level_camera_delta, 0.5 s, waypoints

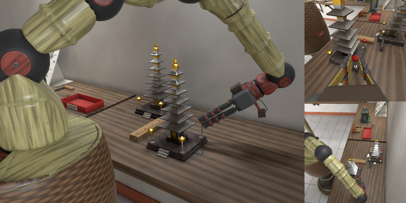R 170 415 906, -77 60 23, 28 0 96, 20. Base. Camera 514, -2 35 94, 100 5 0

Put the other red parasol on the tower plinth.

R500504502499500504480 B500500500
